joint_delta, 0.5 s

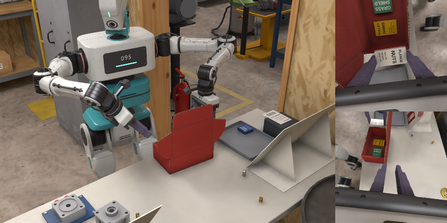R joints 101 30 -92 53 134 -86 -66, 586 -117 1086, -6 64 -77, 100 3 -6, 25. L joints 97 48 -98 104 94 -87 -30, 457 221 933, 0 0 -100, -100 -8 0, 81. Torso joints 357. Base. Camera 1652 -584 1812, -77 41 -49, 47 88 -2

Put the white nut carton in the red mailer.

R500500500501500500500500 L490279502393515519596488 B500500500
